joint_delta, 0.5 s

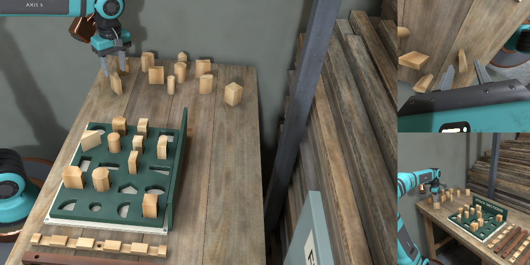R joints -29 -17 118 0 79 -101, 422 202 91, 0 0 -100, -76 -65 0, 47. Camera 695 -863 791, 0 75 -67, 100 3 4

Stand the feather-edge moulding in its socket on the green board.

R488505504502491492500
